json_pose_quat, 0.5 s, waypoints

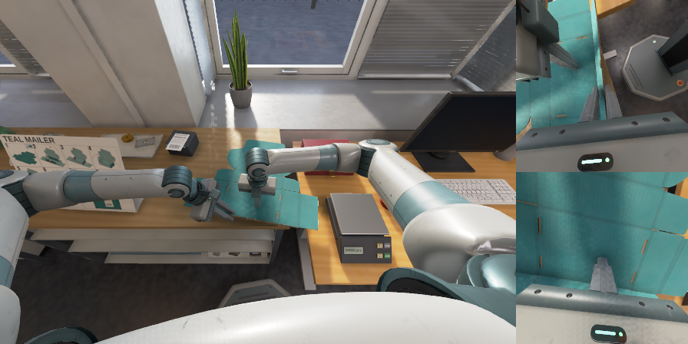R 478 -63 15, 1 0 -100, -29 -96 0, 0. L 428 49 49, -2 -43 -90, -95 30 -12, 15. Base. Head -9 52. Camera 129 -11 681, 61 -9 -79, -15 -99 0
{"right": {"position": [0.478, -0.063, 0.015], "rotation": [0.001, 0.989, -0.148, 0.003], "gripper": 0.000}, "left": {"position": [0.428, 0.049, 0.049], "rotation": [0.139, 0.567, -0.793, 0.173], "gripper": 0.015}, "base": [0.000, 0.000, 0.000], "head": [-0.150, 0.907]}

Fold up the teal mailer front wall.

{"right": {"position": [0.475, -0.063, 0.011], "rotation": [0.002, 0.989, -0.148, 0.000]}, "left": {"position": [0.435, 0.046, 0.051], "rotation": [0.174, 0.582, -0.784, 0.128], "gripper": 0.014}}
